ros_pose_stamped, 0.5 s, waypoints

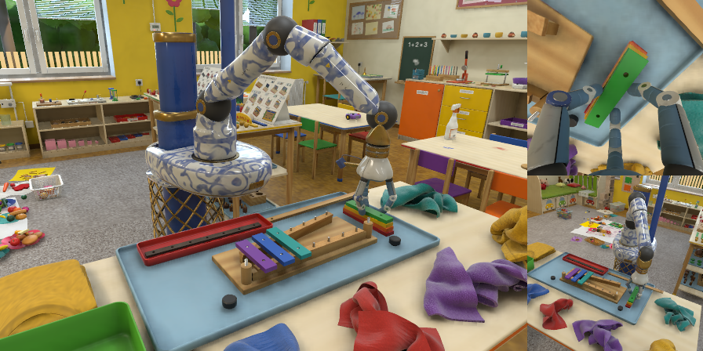R 564 154 48, 0 -1 -100, 12 99 -1, 42, tips 0 -29 147, 25 14 147, -25 14 146. Base. Camera 1041 -669 466, -70 63 -34, 67 74 1
pose: {position: {x: 0.5640, y: 0.1536, z: 0.0477}, orientation: {x: -0.060, y: -0.998, z: 0.005, w: 0.001}}
gripper: {position: 0.0418}
thumb: {thumb_x: 0.0000, thumb_y: -0.0292, thumb_z: 0.1465}
index: {index_x: 0.0252, index_y: 0.0143, index_z: 0.1467}
middle: {middle_x: -0.0247, middle_y: 0.0143, middle_z: 0.1465}
base: {forward: 0.0000, left: 0.0000, turn_left: 0.000}

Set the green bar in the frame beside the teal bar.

pose: {position: {x: 0.5640, y: 0.1537, z: 0.0478}, orientation: {x: -0.060, y: -0.998, z: 0.005, w: 0.001}}
gripper: {position: 0.0346}
thumb: {thumb_x: 0.0000, thumb_y: -0.0254, thumb_z: 0.1459}
index: {index_x: 0.0190, index_y: 0.0111, index_z: 0.1469}
middle: {middle_x: -0.0210, middle_y: 0.0122, middle_z: 0.1457}
base: {forward: -0.0001, left: -0.0001, turn_left: 0.000}
